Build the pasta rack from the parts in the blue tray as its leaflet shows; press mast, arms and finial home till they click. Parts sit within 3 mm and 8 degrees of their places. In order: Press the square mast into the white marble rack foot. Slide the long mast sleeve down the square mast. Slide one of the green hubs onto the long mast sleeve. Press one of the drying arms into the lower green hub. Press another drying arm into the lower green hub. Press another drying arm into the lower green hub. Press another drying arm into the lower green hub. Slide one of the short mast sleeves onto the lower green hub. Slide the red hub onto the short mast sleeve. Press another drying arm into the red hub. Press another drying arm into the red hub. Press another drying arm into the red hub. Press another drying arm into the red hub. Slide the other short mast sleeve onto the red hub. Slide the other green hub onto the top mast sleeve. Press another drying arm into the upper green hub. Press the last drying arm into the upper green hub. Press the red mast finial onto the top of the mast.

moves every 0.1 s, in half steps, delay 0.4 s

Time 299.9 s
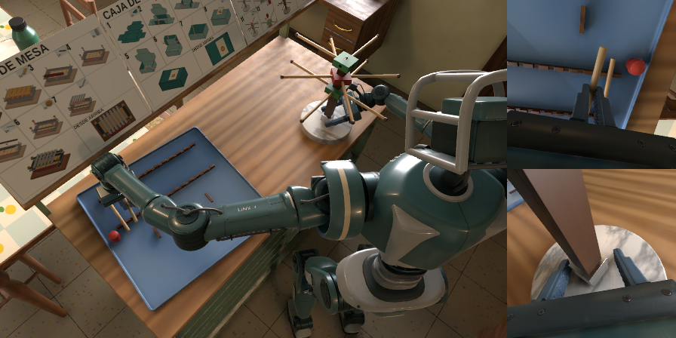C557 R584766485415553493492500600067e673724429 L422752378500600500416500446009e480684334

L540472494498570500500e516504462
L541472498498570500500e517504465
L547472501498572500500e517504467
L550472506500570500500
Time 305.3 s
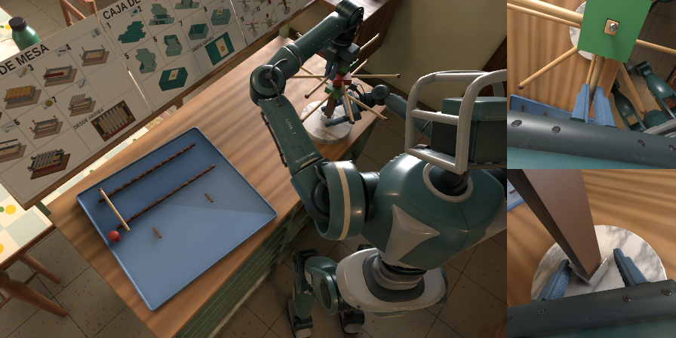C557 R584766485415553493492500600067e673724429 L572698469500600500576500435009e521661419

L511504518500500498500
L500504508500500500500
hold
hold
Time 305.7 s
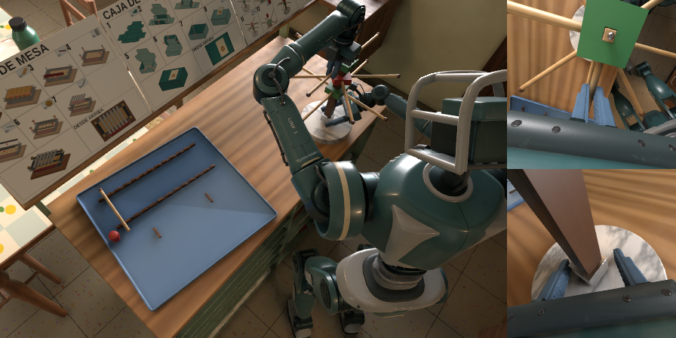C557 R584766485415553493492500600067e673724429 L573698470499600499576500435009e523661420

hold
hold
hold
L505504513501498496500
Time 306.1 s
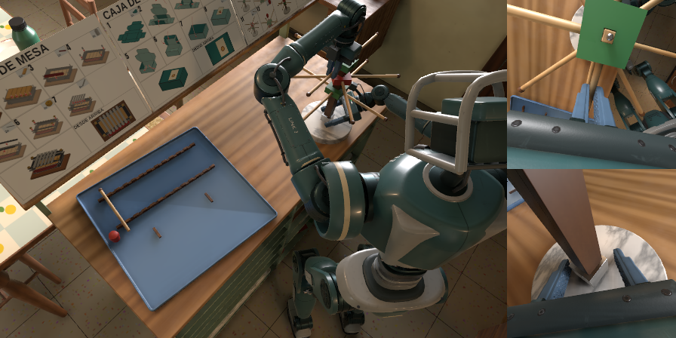C557 R584766485415553493492500600067e673724429 L573698470499600499576500435009e523661420

L511504518
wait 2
L502504511502500498500
L495504503
L496504501
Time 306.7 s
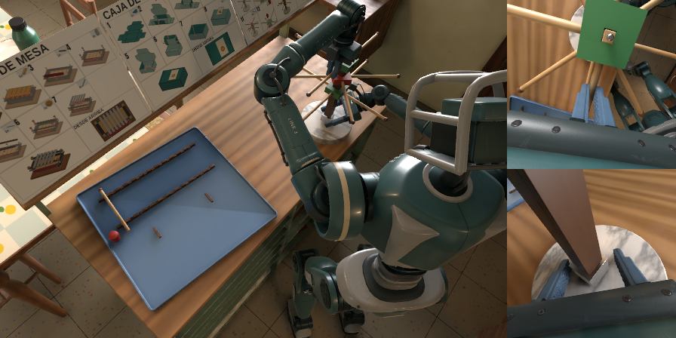C557 R584766485415553493492500600067e673724429 L573698470500600498576499435009e524661420

hold
hold
hold
L499502506500500500513
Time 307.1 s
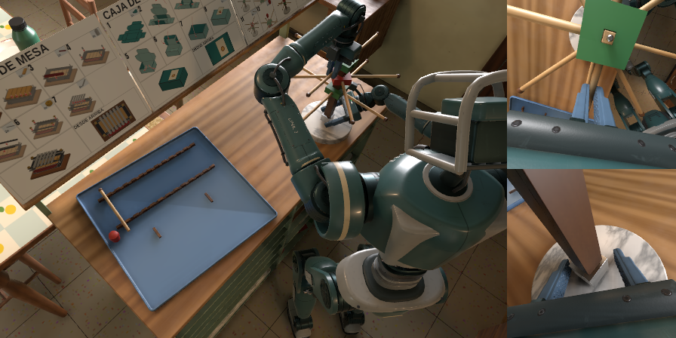C557 R584766485415553493492500600067e673724429 L573698470500600499576499435009e523661420

hold
hold
hold
hold
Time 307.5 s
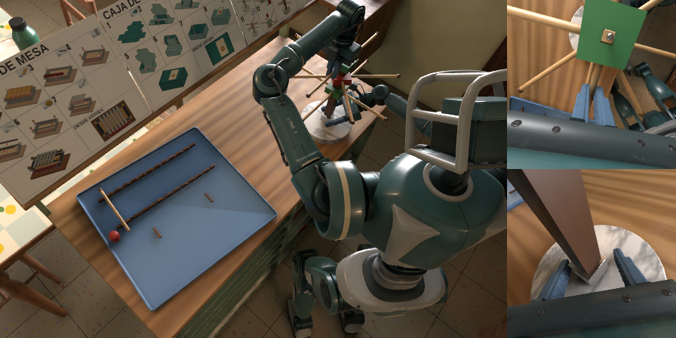C557 R584766485415553493492500600067e673724429 L573698470500600499576500435009e522661420

hold
L494490501
L487476495e490478488
L476468489505500495500e471470474
L462474486510500490500e445482460
L445500489522500480500
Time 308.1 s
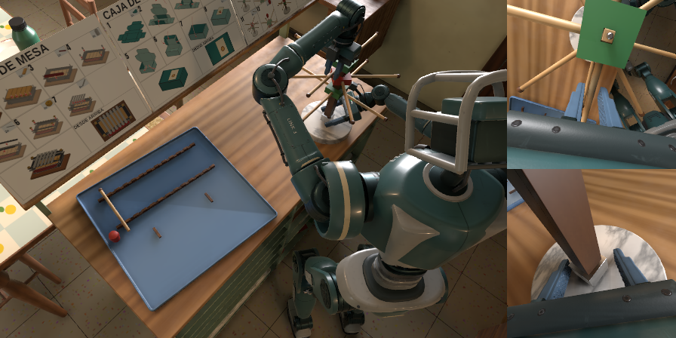C557 R584766485415553493492500600067e673724429 L573698470500600500576500435022e522661419

L431528497534498472500
L417550496544498466500
L406556491548496465500
L398556480540488471500
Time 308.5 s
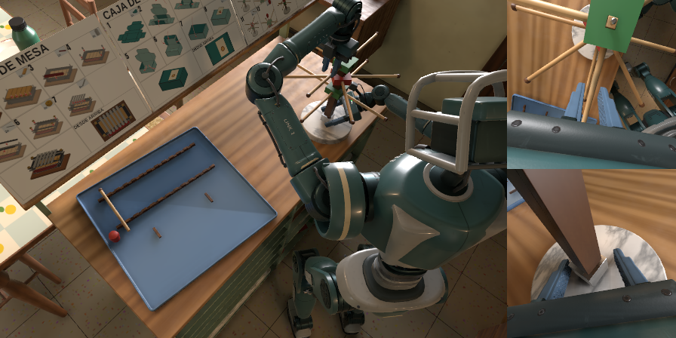C557 R584766485415552493492500600067e673724429 L570692468502600503576500435022e516657415

L394554471528478481500
L392552458514468493500
L390550448500460500500
L387548441489454506500
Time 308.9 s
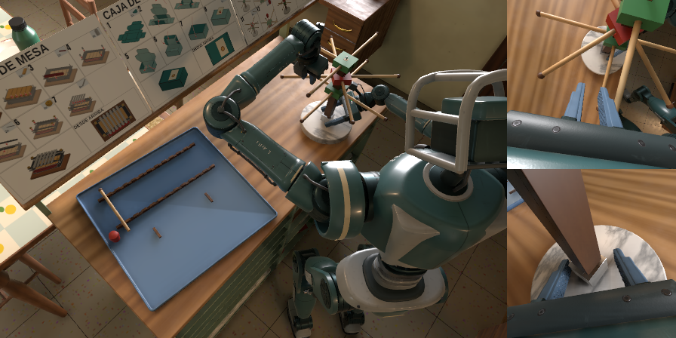C557 R584766485415553493492500600067e673724429 L552699465524591533578503437022e491669394

L388548437482452507500
L389548433480450506500
L391546431478448506500
L391546431479448504500
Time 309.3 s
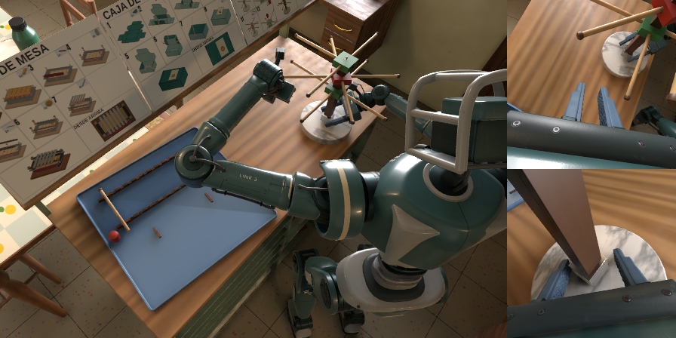C557 R584766485415553493492500600067e673724429 L533708457523584549587504452022e479678367

L391546431479450502500
L391546431480452500500e506508440
L393544432480454498500e509510447
Re497512495 L398542431484456499500e511510447
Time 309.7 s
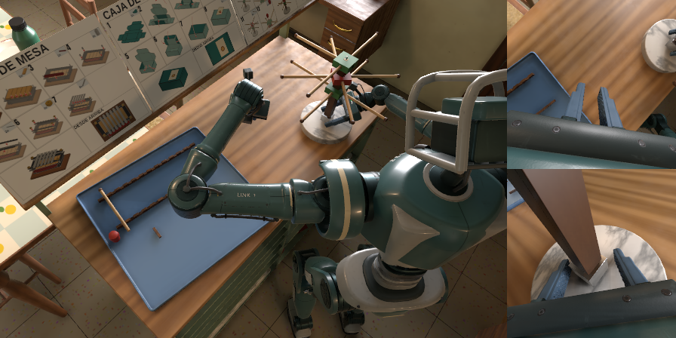C557 R584766485415553493492500600067e673724429 L508718440501590543599505489022e478680350

L398542429486460497500
L398540429491466496500
L398540429493470496500
Re493508495 L400538429496474497500e518504453
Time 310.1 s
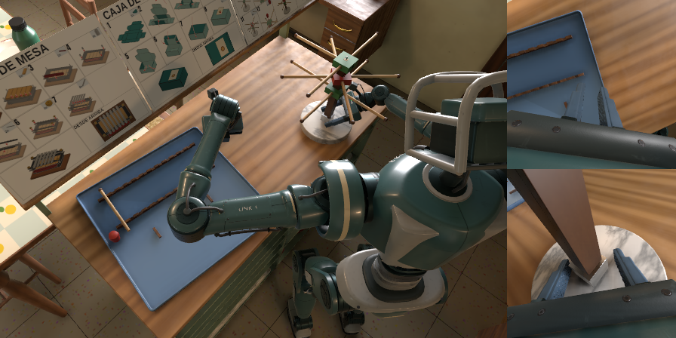C557 R584766485415552493492500600067e673725429 L488726426489595530598505519022e479682337

L400536429498478498500e518508459
L400536429502482500500e518506461
L400536427504486501500e517504465
L402534427506490501500e514504472
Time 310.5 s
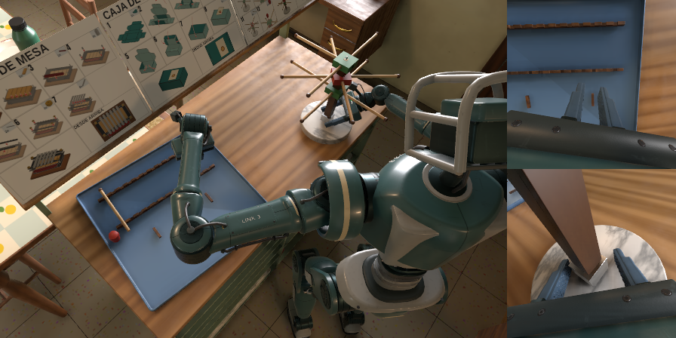C557 R584766485415553493492500600067e673725429 L465735408485597518588505546022e482681326

L402532429506492501500e509512484
L402534429506492501500
L405536434506492501500
L416542453504492503500
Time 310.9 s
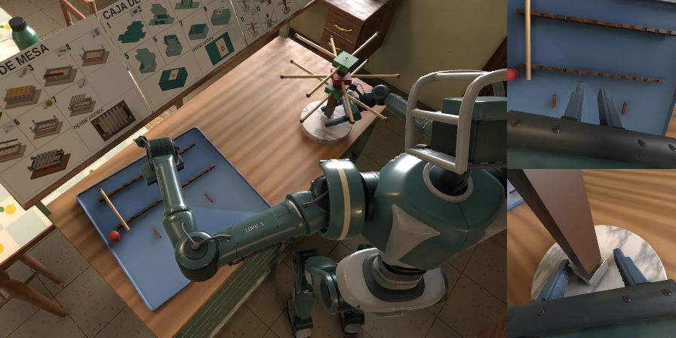C557 R584766485415553493492500600067e673724429 L444742392484597517581503558022e486683317

L431546478504494503500
L451544500e482516537
L469536510
L487520512
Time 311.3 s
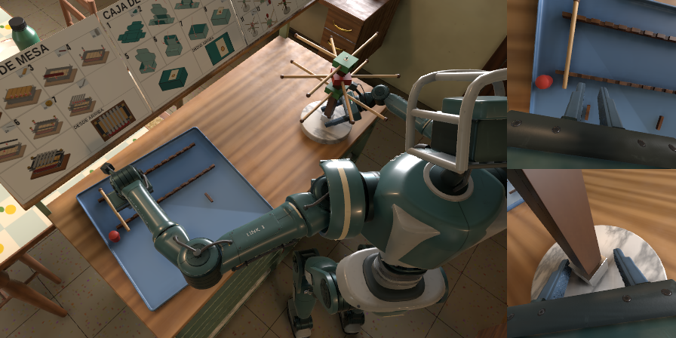C557 R584766485415553493492500600067e672724429 L427748378483596520578501562022e487685315

hold
L499502506
hold
hold
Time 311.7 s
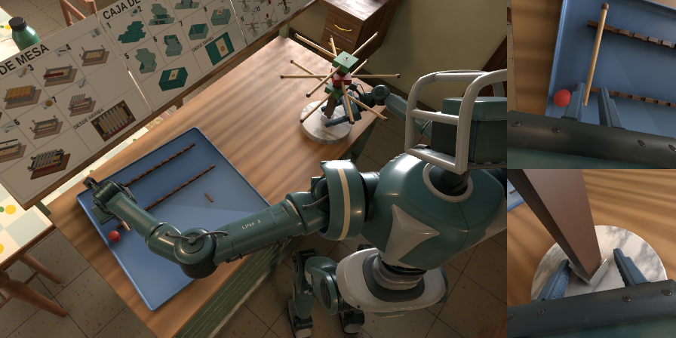C557 R584766485415552493492500600067e673725429 L414758373482596522576500565022e484687322

L491514515
L483526525
L476538530
L477544524
L485542515
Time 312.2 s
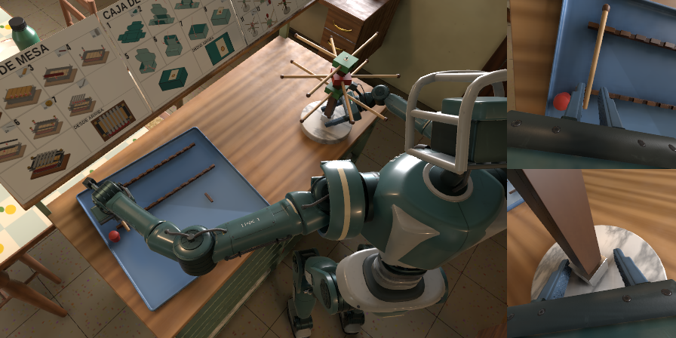C557 R584766485415553493492500600067e673724429 L413758374481596522576500565022e484687323

L494536509
L499522504
hold
hold
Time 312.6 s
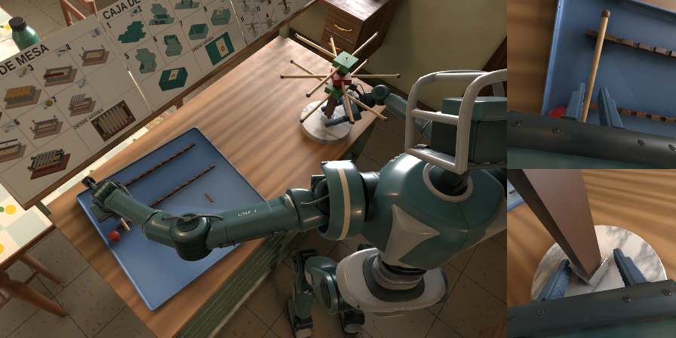C557 R584766485415553493492500600067e673724429 L410764378482596522576500565022e481687333

L499502504500498500478
hold
hold
hold
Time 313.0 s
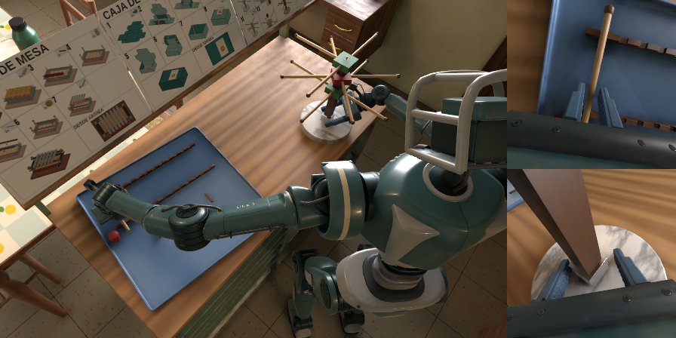C557 R584766485415553493492500600067e673724429 L409770379481596522576500565022e480687336

hold
hold
hold
hold
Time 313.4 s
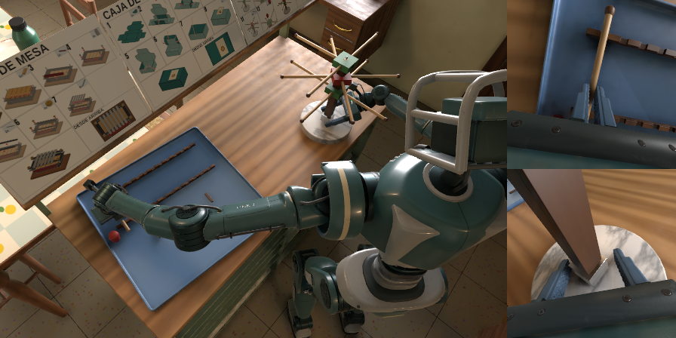C557 R584766485415553493492500600067e673724429 L409770379481596522576500565009e480687336

L498502502
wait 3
L506486499
L516468493
L527444485500504500500
L542426486500508500500
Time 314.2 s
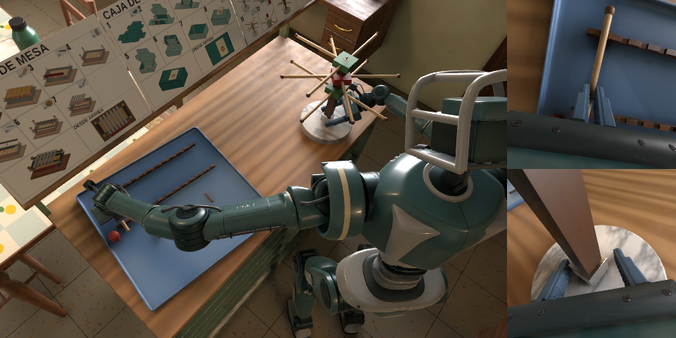C557 R584766485415553493492500600067e673724429 L409770378481596522576500565009e480687336

L564424498498518500500
L584432517498532498500e529490436
L604448539498546498500e526496450
L618460552498556498500e522498462
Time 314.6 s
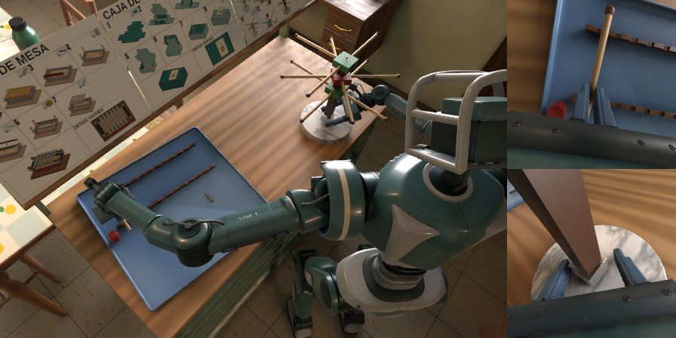C557 R584766485415553493492500600067e673724429 L412761376481595523577500564009e482687328

L625466560498560498500e515496474
L627468560498562498500e509498485
L627468560498562498500e503498495
L629468560498562498500e497500505
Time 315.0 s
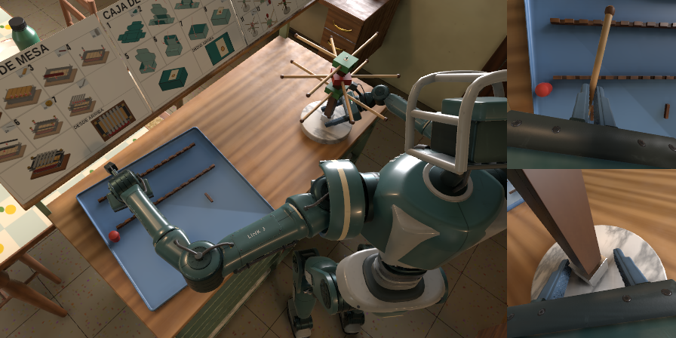C557 R584766485415553493492500600067e673725429 L431747380486596526590501544009e488685314

L627468558499562496500e491498513
L627466560499562496500e485500524
L627466558498558498500e478498536
L627464558500554498500e476498540
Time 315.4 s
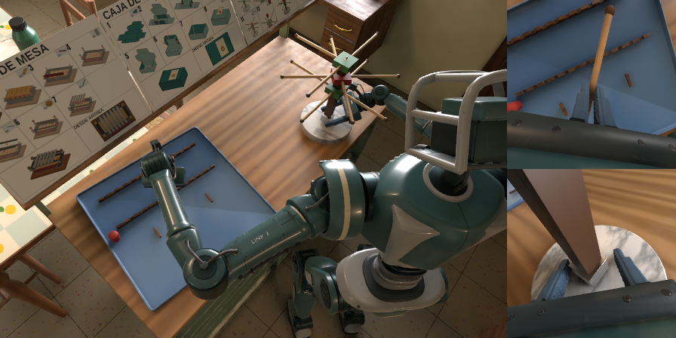C557 R584766485415553493492500600067e673724429 L453740389497596529600501507009e491684310

Re500504498 L624464553501550496500e474500550
L624462553501546496500e471500564
L624460553503542496500e471496574
L622462551503538495500
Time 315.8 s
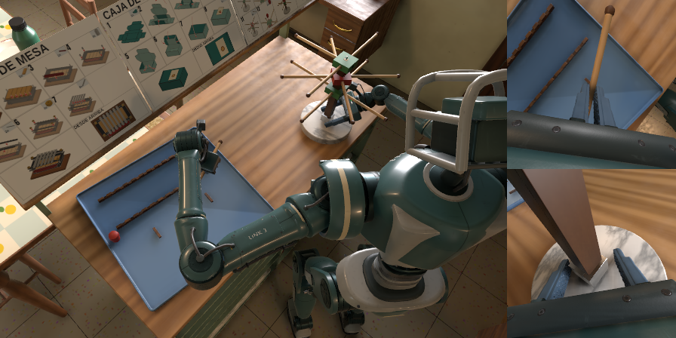C557 R584766485415552493492500600067e672724429 L482732402510596526592501461009e488683314

L623458549505534493500
L623456549505530493500
L622456551505528493500
L620458551505526493500
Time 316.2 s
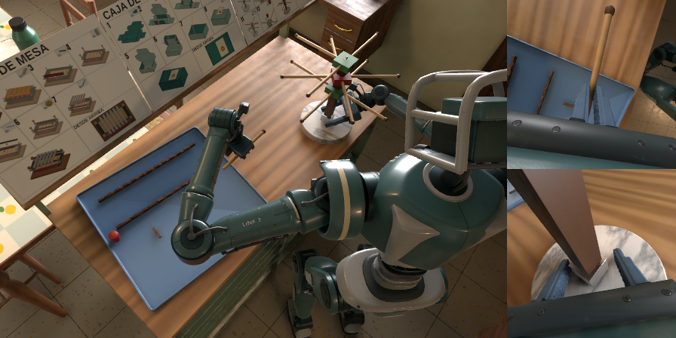C557 R584766485415553493492500600067e673724429 L507723412519595523575501434009e482683326

L622462551503530495500
L620464552503534495500e520468636
L621468557501540496500
L619472558500544498500
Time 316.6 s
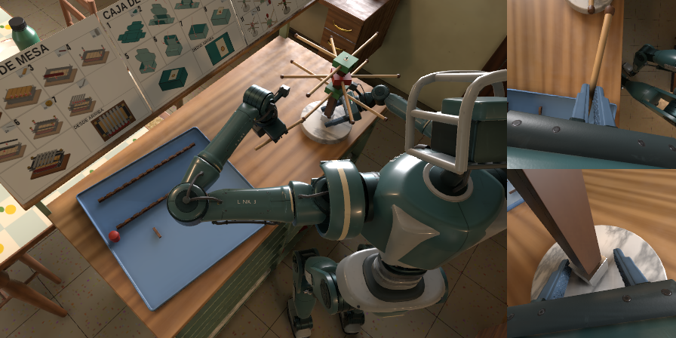C557 R584766485415553493492500600067e673724429 L533713422528593522559501419009e478680346

L619476558498552500500
L616480562500556502500
L616484564500562502500
L615486566499566504500e617480619
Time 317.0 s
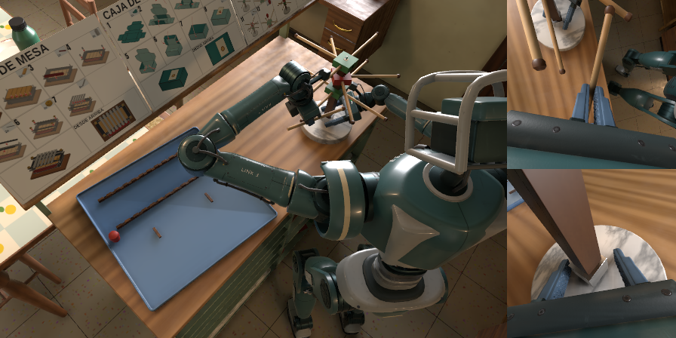C557 R584766485415553493492500600067e673724429 L555706430535592517540501409009e481674375

L613490565501568506500e632478606
L611490567502568509500e641480589
L603492565503564507500e645486572
L588494562503556507500e637486550
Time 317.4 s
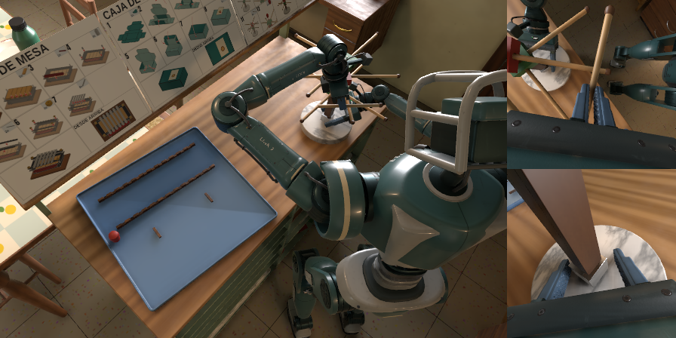C557 R584766485415553493492500600067e673724429 L583701444537593499495500400009e499669404

L554496558503544505500
L520498555502530502500
L488500549502514500500
L474504540
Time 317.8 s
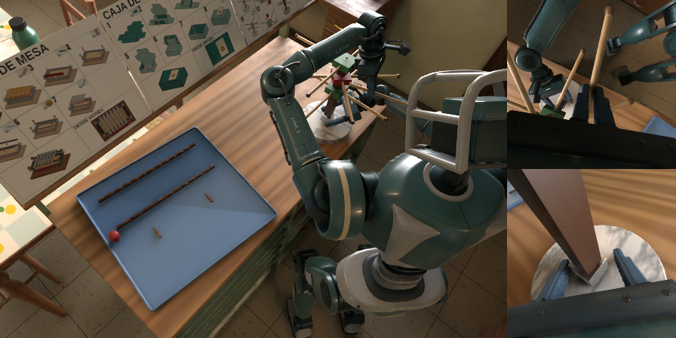C557 R584766485415553493492500600067e673724429 L605698456527595484450499413009e528665423

L476504526
hold
hold
hold
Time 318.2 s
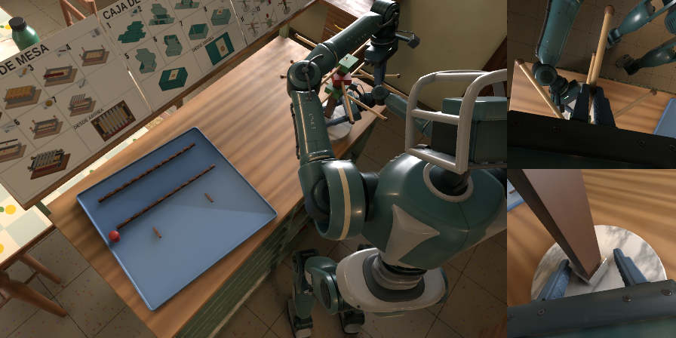C557 R584766485415553493492500600067e673724429 L609697465522596481435500424009e544664427

hold
hold
L498504508
hold
L498504508
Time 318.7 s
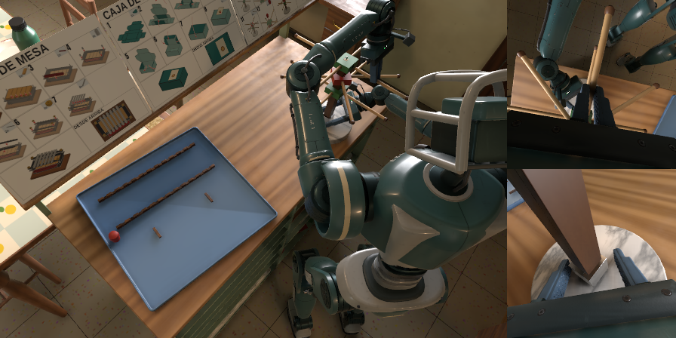C557 R584766485415553493492500600067e673724429 L607697467522596481435500424009e544664427

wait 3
L495502507
L491500506
L490500510
L492502511
L491504513
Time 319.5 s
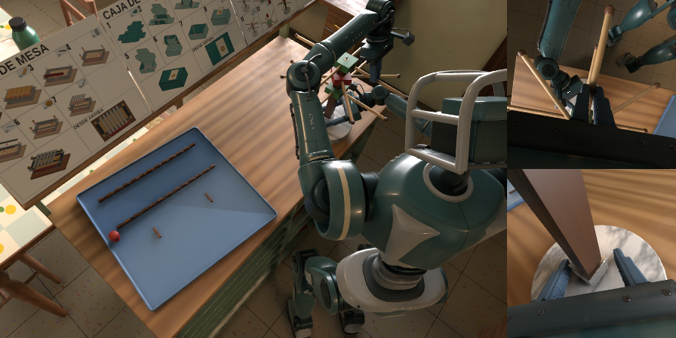C557 R584766485415553493492500600067e673724429 L607697467522596481435500424009e544664427

L489504512
L489504514
L491504513
L491504513
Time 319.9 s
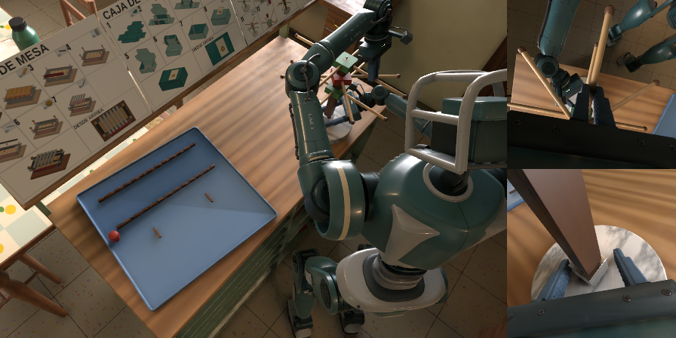C557 R584766485415553493492500600067e673724429 L605697468522596481435500424009e543664427

L491504513
L491504515
L491504513
L491504513
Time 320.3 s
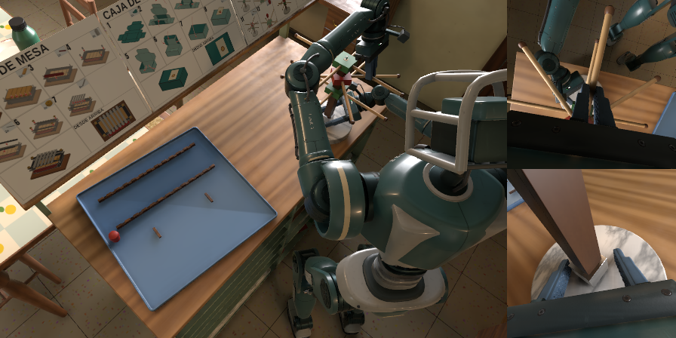C557 R584766485415553493492500600067e673724429 L603697469522596481435500424009e543664427

L489504514
L487504516
L484504519
L496504507500500500500
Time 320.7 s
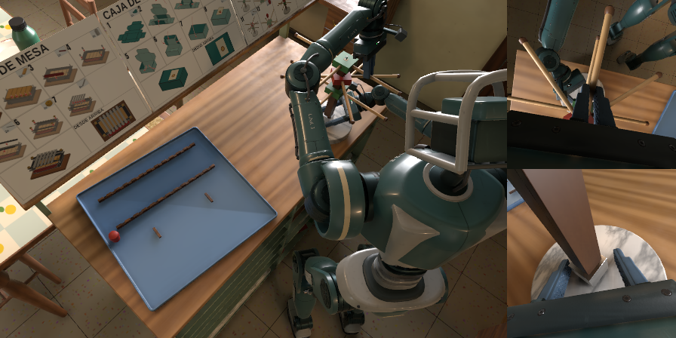C557 R584766485415553493492500600067e673724429 L602697471522596481435500424009e543664427

hold
hold
hold
L496504507
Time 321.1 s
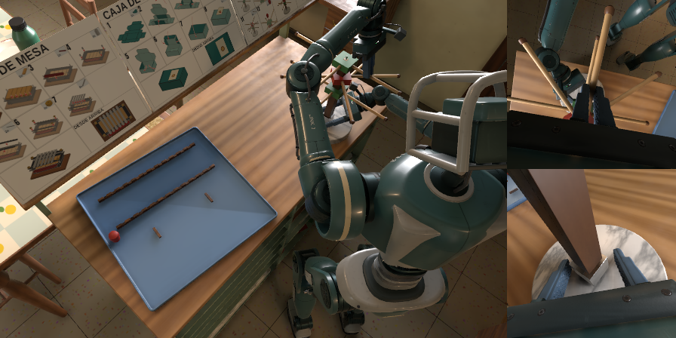C557 R584766485415553493492500600067e673724429 L602697471523595480435500424009e543664427

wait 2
L492504511
L487504516
L484504517502498502500
L486506518502498502500
L492504511
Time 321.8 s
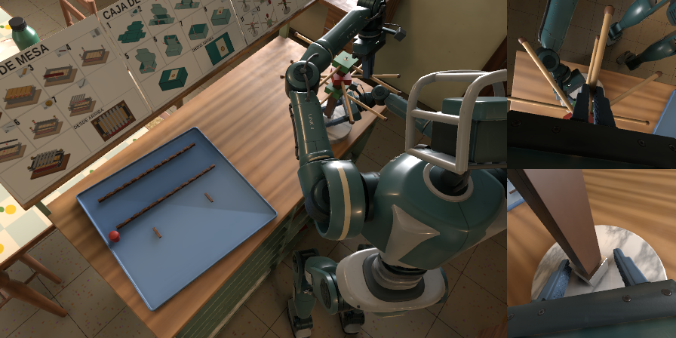C557 R584766485415553493492500600067e673724429 L601697471523595480435500424009e543664427

L499504504
L501504504
L501504504
hold
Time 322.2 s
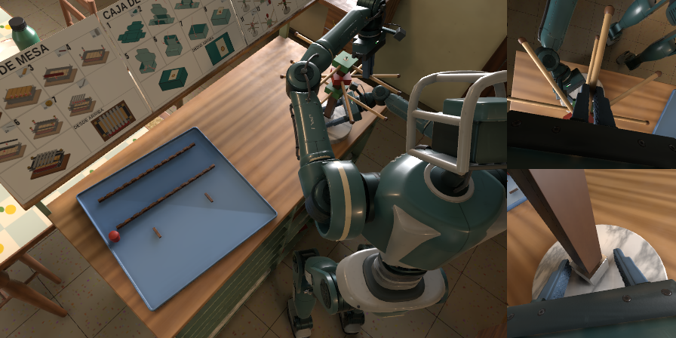C557 R584766485415553493492500600067e673724429 L601697471523595480434500424009e543664427

hold
hold
hold
hold
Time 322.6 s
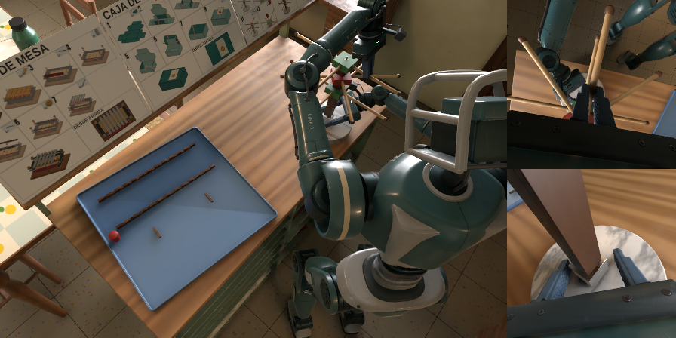C557 R584766485415553493492500600067e673724429 L601697471522596481435500424009e543664427

L501502504
hold
hold
L501504504500500500513
hold
L499502506
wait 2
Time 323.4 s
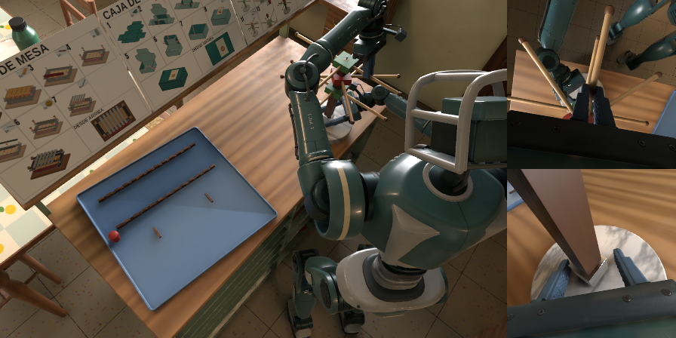C557 R584766485415553493492500600067e673724429 L602697471522596481435500424009e543664427

hold
hold
hold
hold
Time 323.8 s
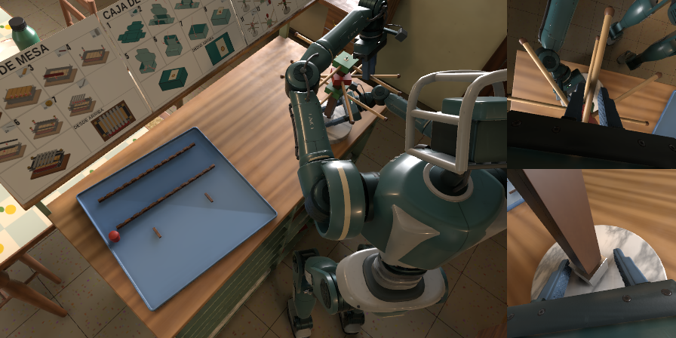C557 R584766485415553493492500600067e673724429 L602697470522596481435500424022e543664427

hold
L496506507
hold
L499504506
hold
L501496504
L502482502
L499468496498496500500
L489460485498486500500
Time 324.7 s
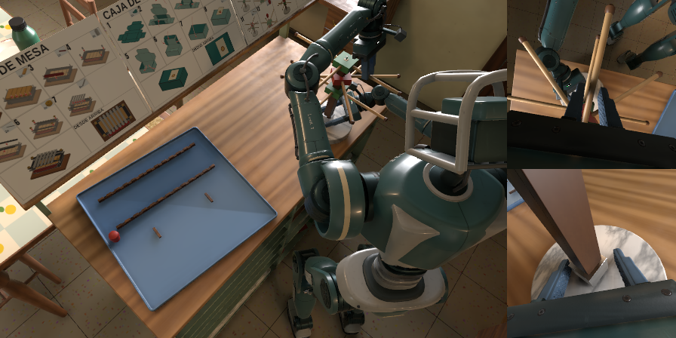C557 R584766485415553493492500600067e673724429 L602697471522596481435500424022e543664427

L466464475496474497524
L438478461495458495500
L416492451495444493500
L403500442496434491500
